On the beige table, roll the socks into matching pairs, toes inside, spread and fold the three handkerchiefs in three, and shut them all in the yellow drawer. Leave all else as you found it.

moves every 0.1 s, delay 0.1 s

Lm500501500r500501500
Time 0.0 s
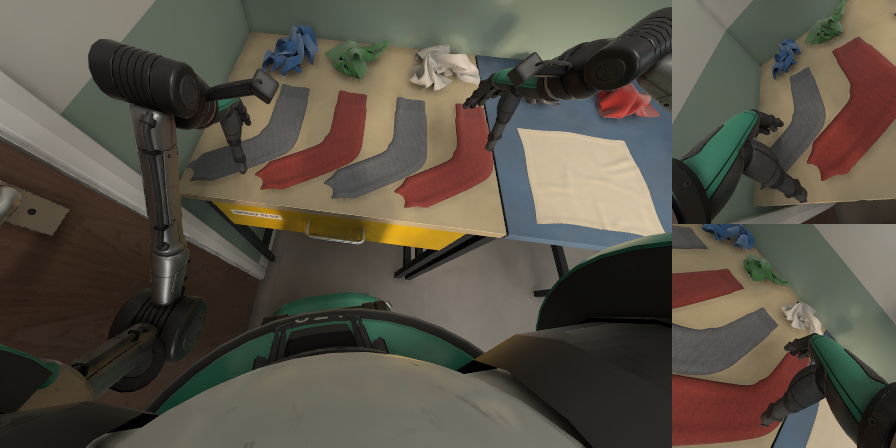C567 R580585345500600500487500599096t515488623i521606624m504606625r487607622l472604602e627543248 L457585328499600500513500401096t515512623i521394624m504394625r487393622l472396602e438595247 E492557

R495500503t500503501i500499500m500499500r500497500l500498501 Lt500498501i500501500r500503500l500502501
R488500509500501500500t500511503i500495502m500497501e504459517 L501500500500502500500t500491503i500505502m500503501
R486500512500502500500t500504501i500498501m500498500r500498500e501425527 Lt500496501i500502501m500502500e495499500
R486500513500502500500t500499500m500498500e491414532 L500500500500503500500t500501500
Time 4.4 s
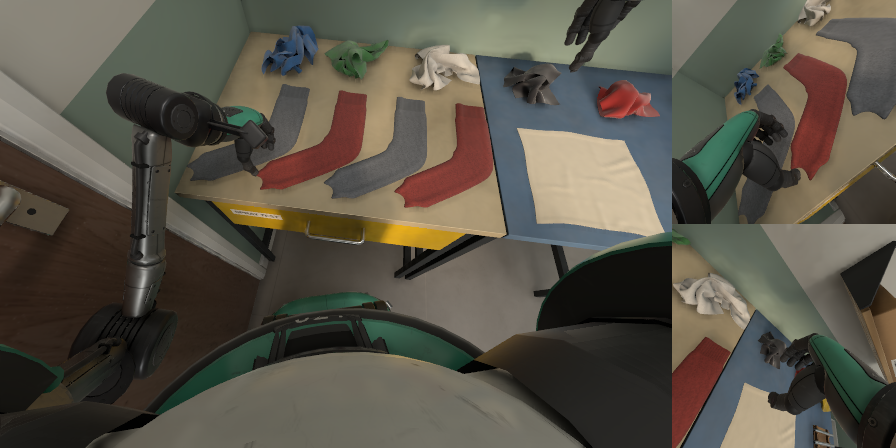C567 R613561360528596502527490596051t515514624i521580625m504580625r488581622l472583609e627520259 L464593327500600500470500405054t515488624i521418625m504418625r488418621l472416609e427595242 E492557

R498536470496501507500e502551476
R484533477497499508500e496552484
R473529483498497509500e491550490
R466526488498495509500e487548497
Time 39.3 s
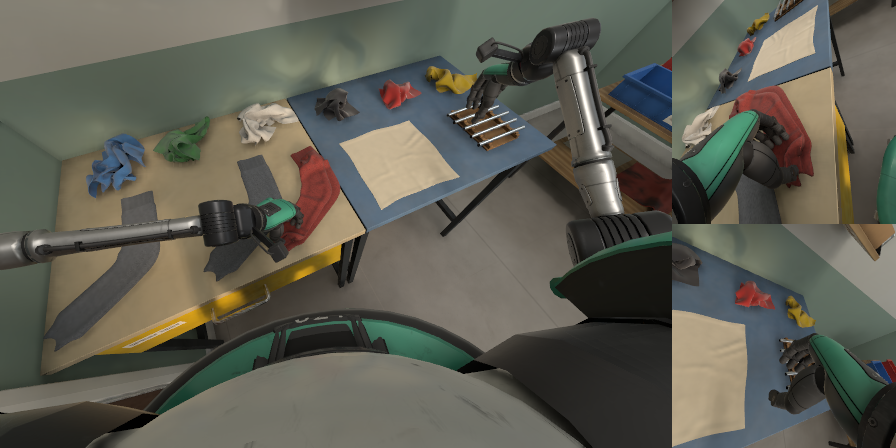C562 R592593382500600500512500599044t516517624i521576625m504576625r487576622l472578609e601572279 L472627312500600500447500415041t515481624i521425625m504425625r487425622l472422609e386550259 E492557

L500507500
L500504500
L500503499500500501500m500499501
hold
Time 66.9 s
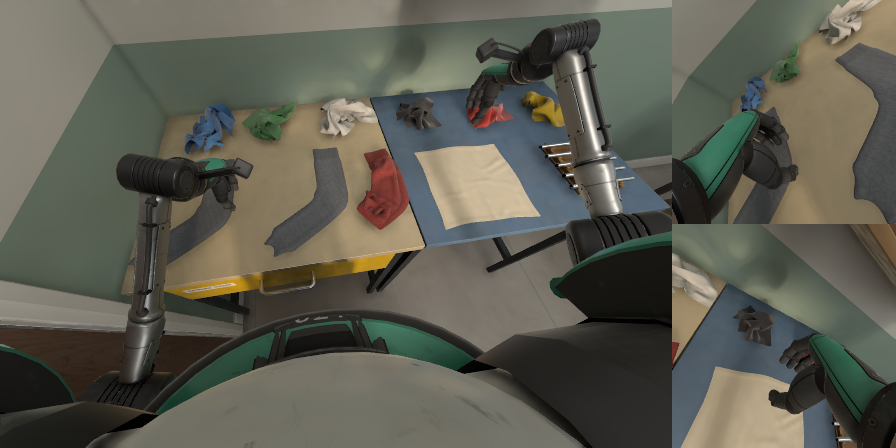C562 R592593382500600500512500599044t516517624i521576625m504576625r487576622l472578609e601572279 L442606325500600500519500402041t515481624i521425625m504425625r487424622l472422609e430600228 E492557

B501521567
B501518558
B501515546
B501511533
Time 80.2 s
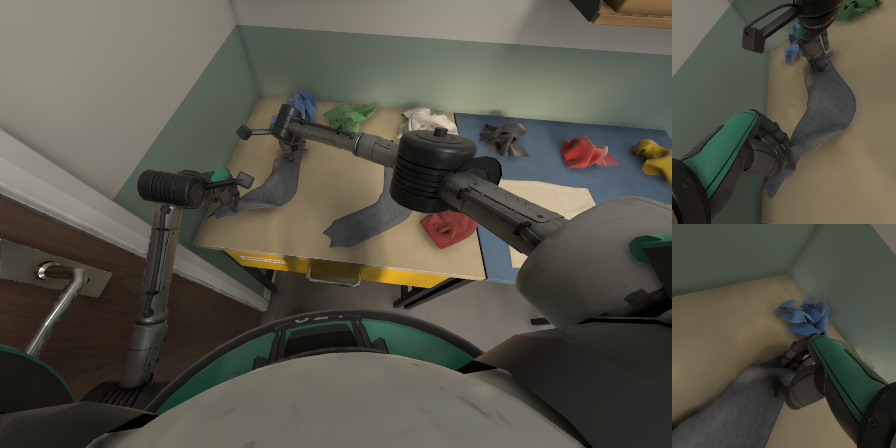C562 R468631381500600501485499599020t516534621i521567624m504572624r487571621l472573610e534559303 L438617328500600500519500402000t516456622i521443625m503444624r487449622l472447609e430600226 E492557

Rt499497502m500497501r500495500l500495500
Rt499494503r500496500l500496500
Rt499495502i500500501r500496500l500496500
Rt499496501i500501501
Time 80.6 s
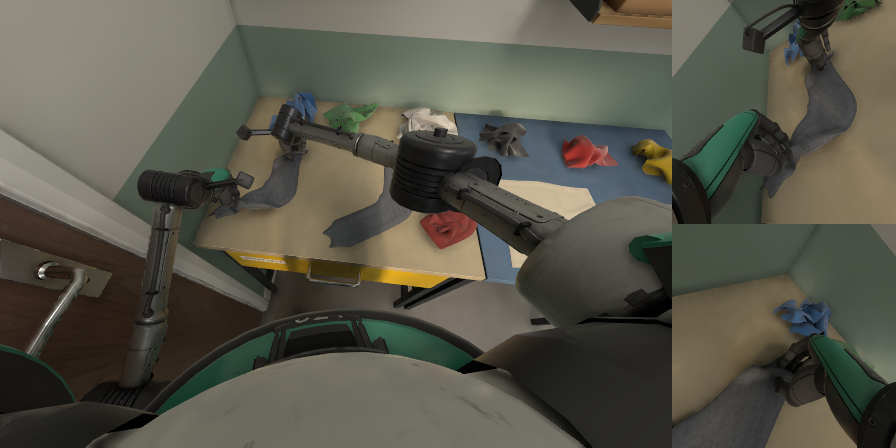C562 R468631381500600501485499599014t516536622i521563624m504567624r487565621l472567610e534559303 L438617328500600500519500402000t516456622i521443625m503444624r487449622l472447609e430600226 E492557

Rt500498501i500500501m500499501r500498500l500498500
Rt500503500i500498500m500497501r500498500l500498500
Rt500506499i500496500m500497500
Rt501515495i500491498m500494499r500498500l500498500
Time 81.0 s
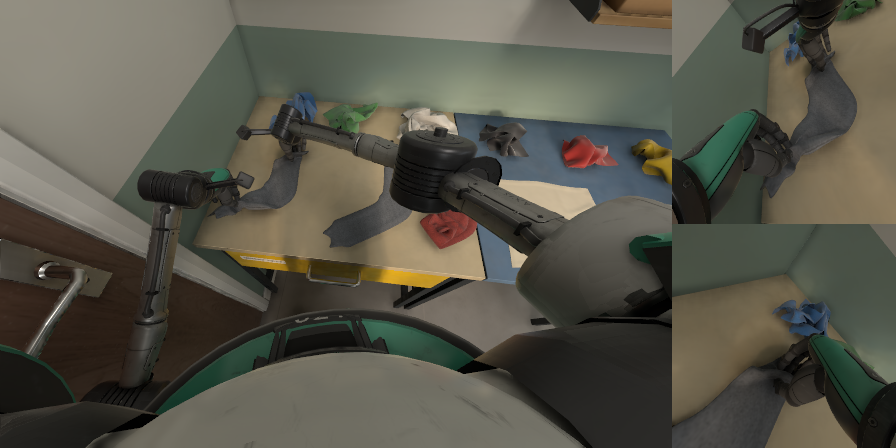C562 R468631381500600501485499599013t516536623i521562624m504565625r487562621l472563610e534559303 L438617328500600500519500402000t516456622i521443625m503444624r487449622l472447609e430600226 E492557

Rt502516494i500490497m500494499r500498500l500498500
Rt502515494i500490497m500494499r500497500l500497500
Rt502515494i500490497m501495499r500497500
Rt502517492i499488496m501494498l500498500
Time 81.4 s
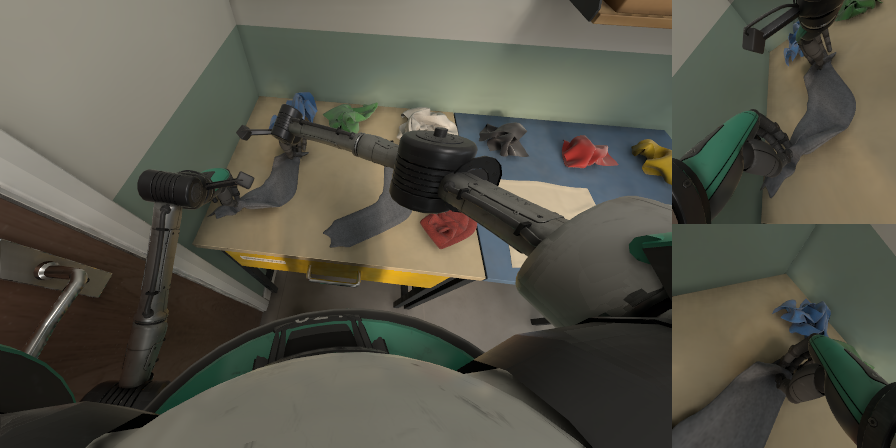C562 R468631381500600501485499599001t516543621i521558624m504560624r487559621l472561610e534559303 L438617328500600500519500402000t516456622i521443625m503444624r487449622l472447609e430600226 E492557

Rt502518491i499487495r500498500l500498500
Rt502519491i499486495m500494498r500498500l500498500
Rm500494498
Rt502520491r500498500l501498500
Rt502520490i500485494m500493497
hold
Rt502521490r500499500
hold
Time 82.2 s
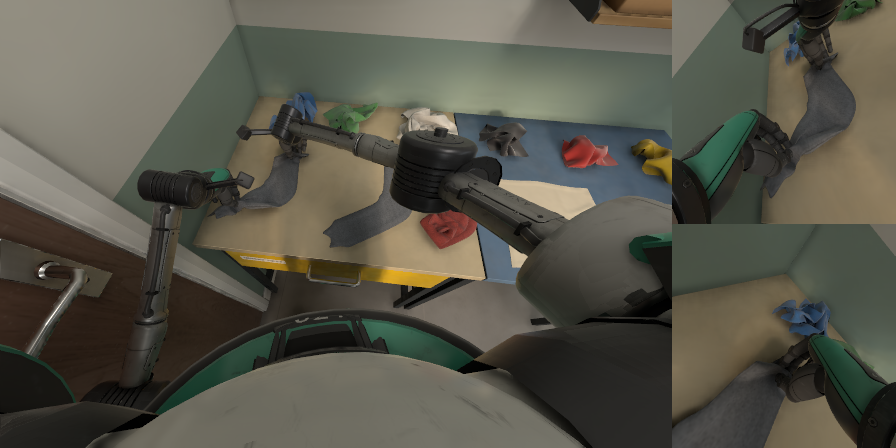C562 R468631381500600501485499599000t517543621i522558625m504559624r487554621l473556610e534559303 L438617328500600500519500402000t516456622i521443625m503444624r487449622l472447609e430600226 E492557

Rm501493498l500499500
Ri498484494
Rm500492497
Rr500499500
R502499499
R503494498t502522489l500499500
R504489498m501492497
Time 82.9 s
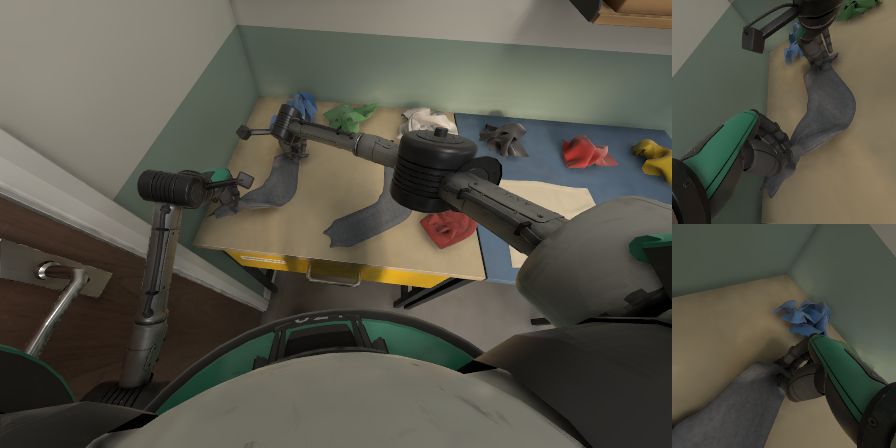C562 R468631381500600501485499599000t516543622i521558625m504558624r487553621l473555610e535559303 L438617328500600500519500402000t516456622i521443625m503444624r487449622l472447609e430600226 E492557

R503486497i499483493
R504485497
R503485497r500499500
R503485498
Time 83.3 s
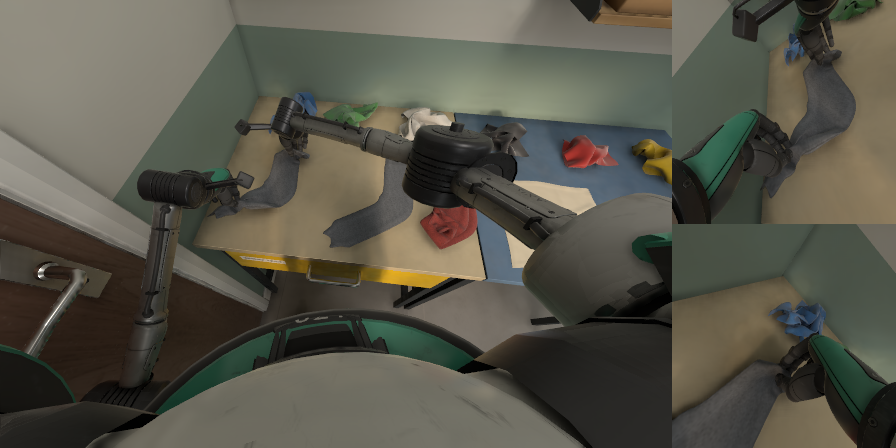C562 R469626380500600500485500599000t516543622i520558625m504557625r487553621l473555610e540558305 L438617328500600500519500402000t516456622i521443625m503444624r487449622l472447609e430600226 E492557

R503486498
R503486498
R503487498
R502491498
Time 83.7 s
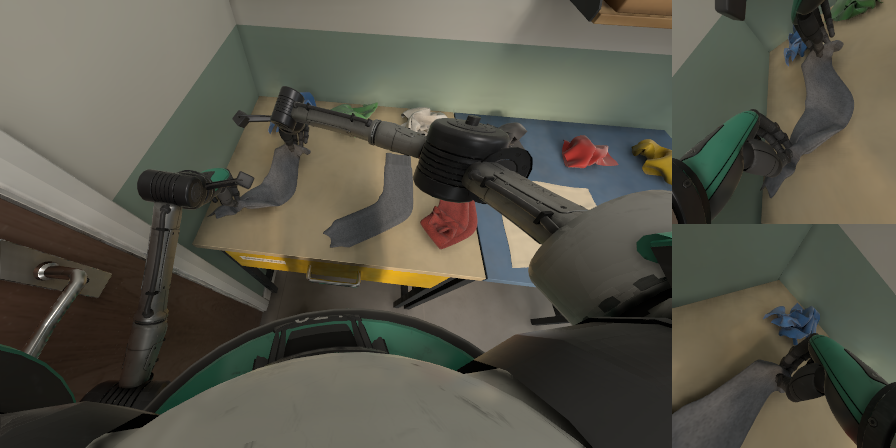C562 R471620379500600500485500599000t516543622i519558625m504557625r487552621l473555610e544557306 L438617328500600500519500402000t516456622i521443625m503444624r487449622l472447609e430600226 E492557

hold
R500499500
hold
hold
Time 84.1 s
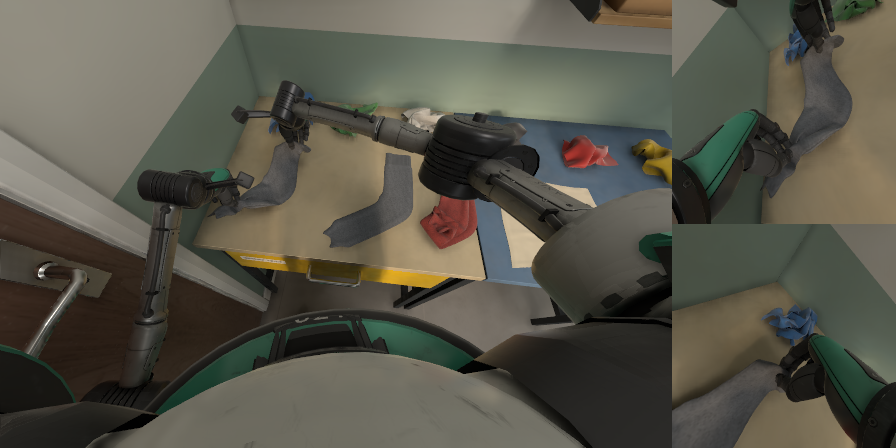C562 R471618379500600500485500599000t516543622i519558625m504557625r487552621l473555610e545556307 L438617328500600500519500402000t516456622i521443625m503444624r487449622l472447609e430600226 E492557

hold
R509492501 L508491499500501500500
R518484501 L516483499500502500500
R525480502 L522479499500503500500
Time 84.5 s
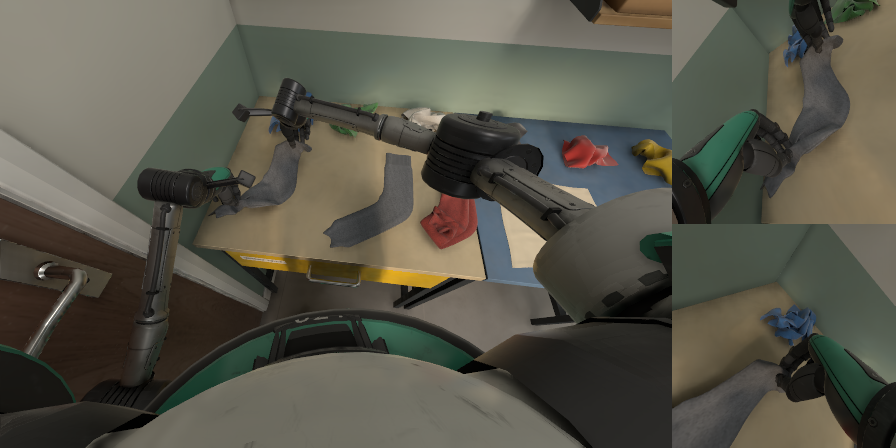C562 R474616379500600500485500599000t516543622i519558625m504557625r487552621l473555610e547556307 L440615328501600500518500402000t516456622i521443625m503444624r487449622l472447609e430600226 E492557

R525481501 L523480499500503500500
R526483500e527492503 L524481498500503500500
R526484499e528492502 L525482498500503500500e499499514
R528486498e528493500 L526484497500503500500e493497515
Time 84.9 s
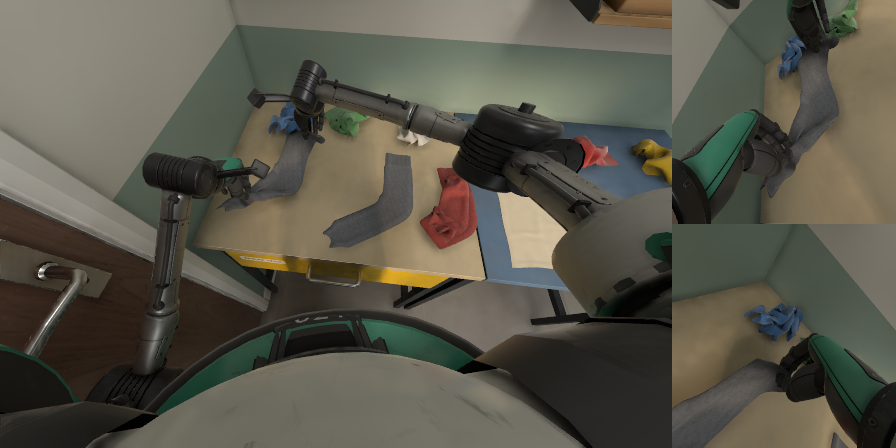C562 R483608379500600501485499599000t516543622i519558625m504557625r487552621l473555610e558554308 L449608327500600500514500401000t516456622i521443625m503444624r487449622l472447609e432600230 E492557

R529488498 L527487497499503500500e497498514
R530490498499500500500 L528489497500503500500e505499512
R531493497 L530492496500503500500e502499512
R534496495 L533495495500503500500e499498513
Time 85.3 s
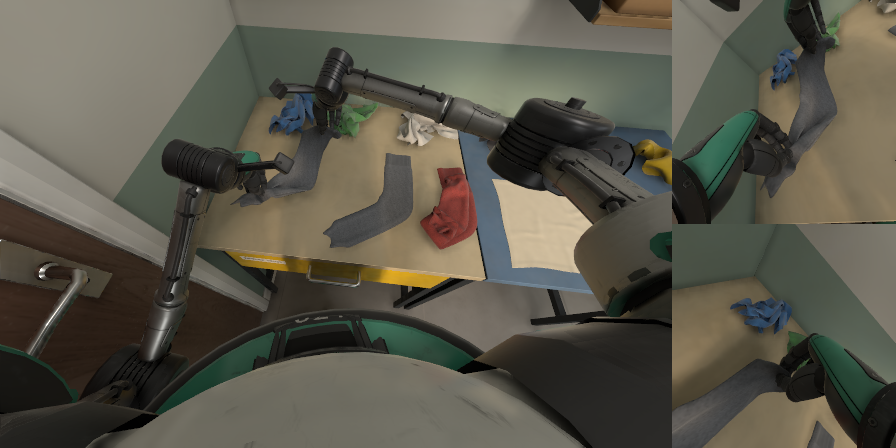C562 R495604379500600500485500599000t516543622i519558625m504557625r487552621l473555610e570552308 L460603326500600500510500401000t516456622i521443625m503444624r487449622l472447609e432599236 E492557

R537498494 L536497494e503498513
R542499492 L542498492500502499500e503497515
R547499490 L547498490500503499500e502495520
R551499488 L551498488500503500500e504494523
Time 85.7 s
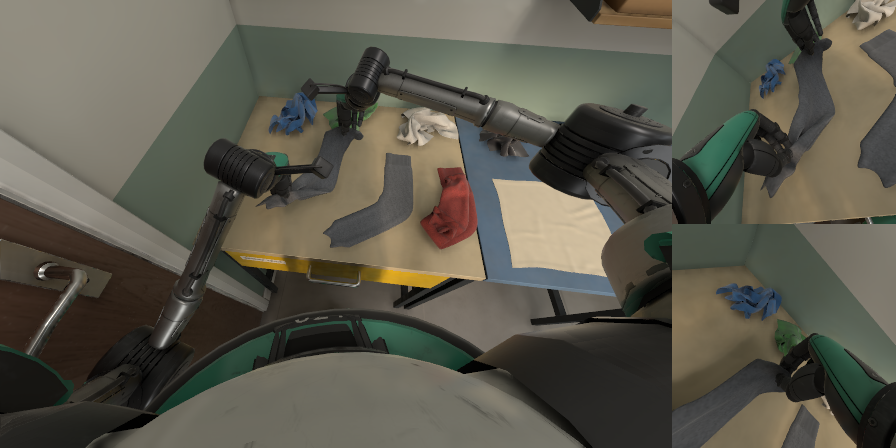C562 R511603376500600500485500599000t516543622i519558625m504557625r487552621l473555610e584551304 L476602324500600500507500400000t516456622i521443625m503444624r487449622l472447609e433598241 E492557

R553499487 L553498486500503500500e509494526
R554498486 L554498486e519496522
R553499485 L554498485500502499500e529498516
R552499485 L553498485499502499500
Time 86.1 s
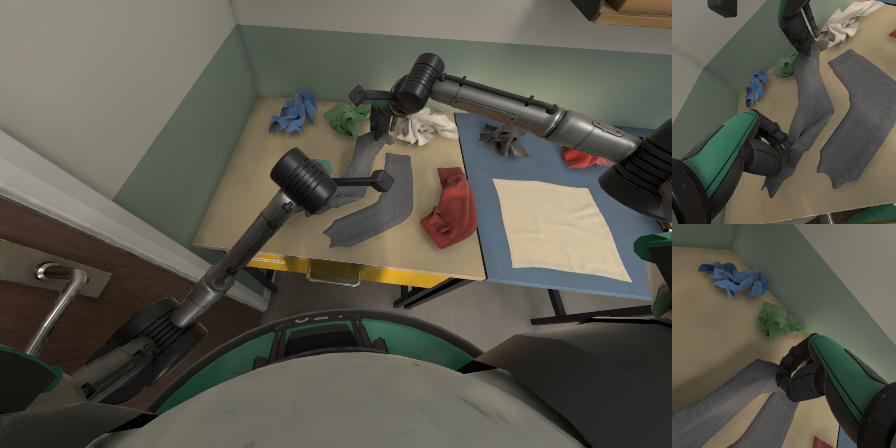C562 R533602370500600500485500599000t516543622i519558625m504557625r487552621l473555610e602548294 L497601318499600500504500400000t516456622i521443625m503444624r487449622l472447609e436596251 E492557

R551499486 L551498485500503499500
R547499487 L548498486500503500500e530496509
R542499488 L544498487500503500500e522491516
R536500489 L537499489e515489520
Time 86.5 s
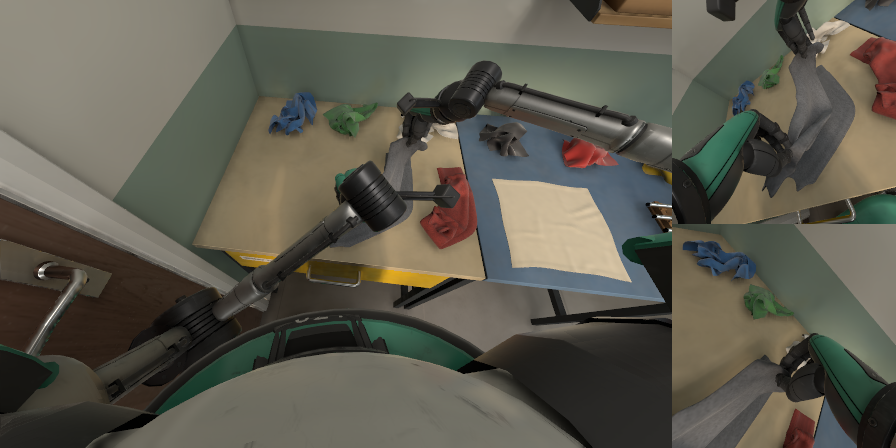C562 R553602365500600501485499599000t516543622i519558625m504557625r487552621l473555610e615544282 L517601313499600500501500400000t516456622i521443625m503444624r487449622l472447609e450595255 E492557

R530500491 L530499491500502499500e511489518
R521500494 L521499493500502499500e507492514
R513500496 L513500496500502499500e504494510
R505504499 L505505499e498497507
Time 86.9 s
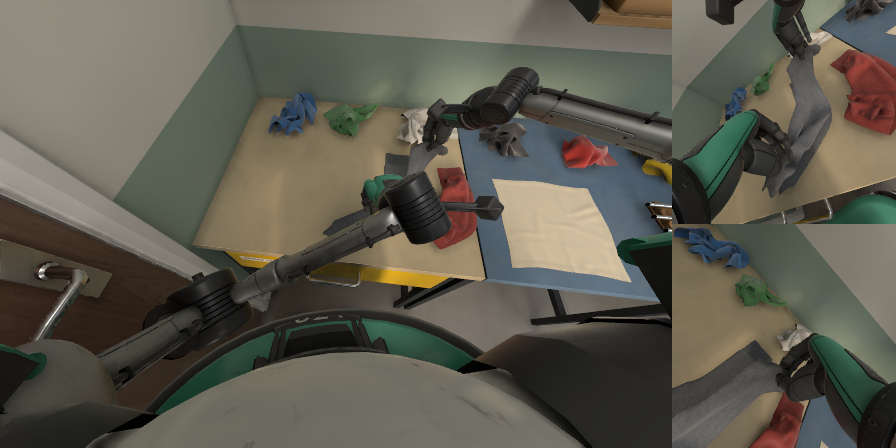C562 R564602362500600500485500599000t516543622i519558625m504557625r487552621l473555610e621539273 L529601309500600500498500400000t516456622i521443625m503444624r487449622l472447609e455591262 E492557

R499509501 L499509501500499500500e494498505
R495516503 L495515503500498500500e488497505
R492520505 L493520505500498500500e484497506
R491521506 L491522505499498500500e485499502
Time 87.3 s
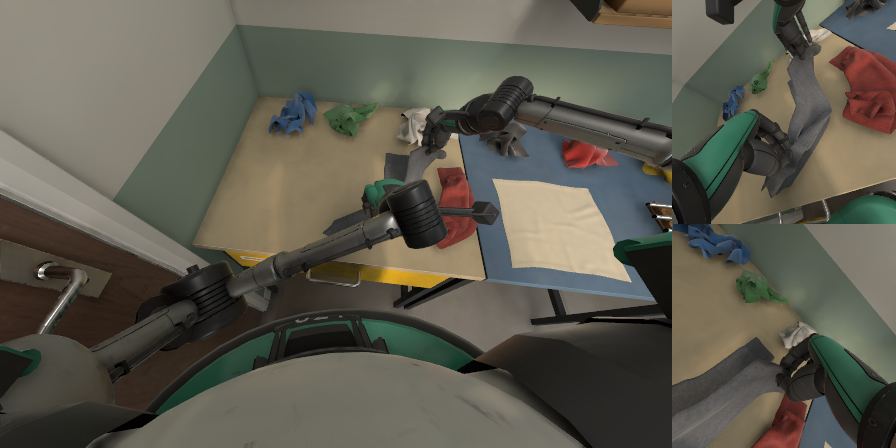C562 R564607362500600500485500599000t516543622i519558625m504557625r487552621l473555610e621540273 L528606310500600500500500400000t516456622i521443625m503444624r487449622l472447609e453590265 E492557

R491521506 L490521506499497499500e488503498
R491518506 L491518505500496499500
R491516505 L491516505501496500500
R491513506 L490514505500495500500
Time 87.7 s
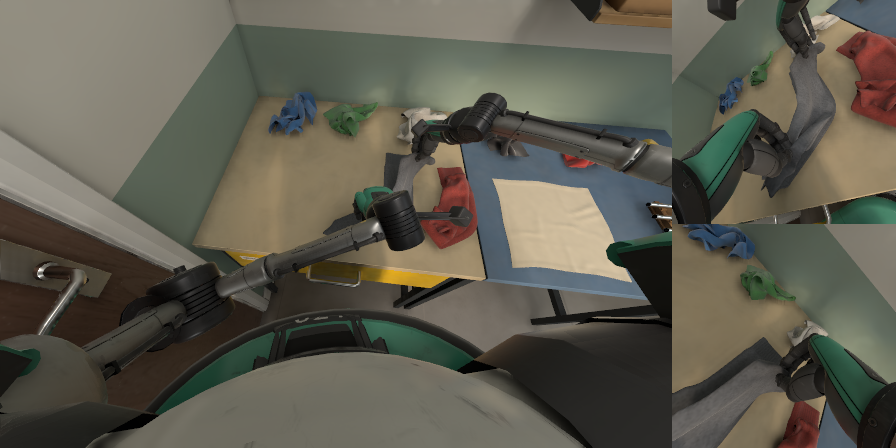C562 R560615365500600500485500599000t516543622i519558625m504557625r487552621l473555610e618544277 L525614312500600500504500400000t516456622i521443625m503444624r487449622l472447609e448590264 E492557

R490513507 L489513506500495500500
R490512508 L489512506500495500500
R490511508 L489511506500496500500
R493506505 L492507504500497500500
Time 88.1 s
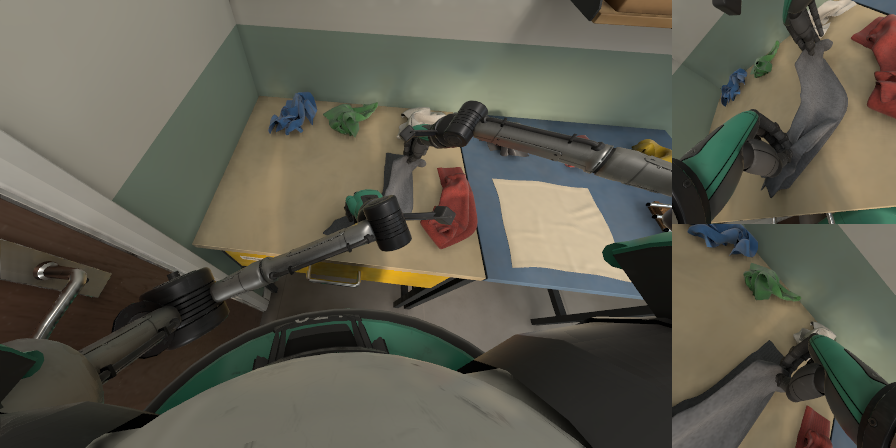C562 R556620368500600500485500599000t516543622i519558625m504557625r487552621l473555610e614548281 L520619315500600500511500401000t516456622i521443625m503444624r487449622l472447609e445591262 E492557

hold
hold
hold
hold
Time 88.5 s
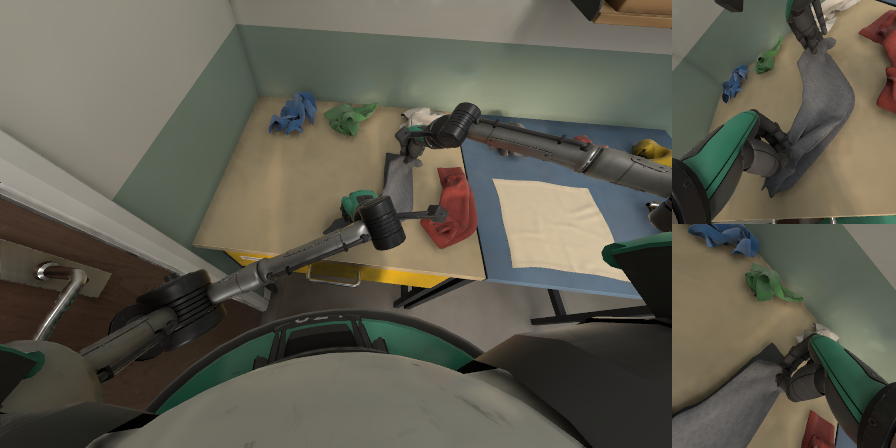C562 R555621369500600500485500599000t516543622i519558625m504557625r487552621l473555610e612550282 L519620316500600500513500401000t516456622i521443625m503444624r487449622l472447609e444592262 E492557

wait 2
R498504502 L497504501500499500500
R495508505 L493508502500497500500
R493511507 L491511503500497500500
R493511507 L491511503500497500500
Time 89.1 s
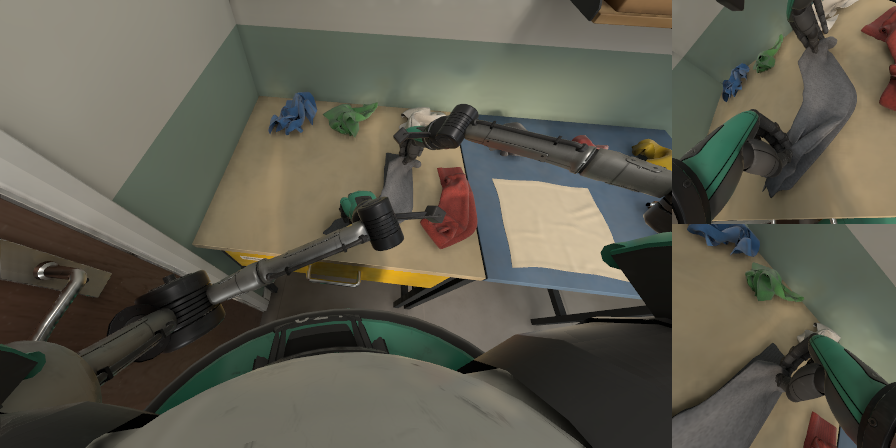C562 R554623370500600500485500599000t516543622i519558625m504557625r487552621l473555610e611551283 L518622316500600500514500401000t516456622i521443625m503444624r487449622l472447609e443592261 E492557

R494511507 L491511503500497500500
R494510506 L491510502500497500500
R496506504 L494506501
L497503500500499500500
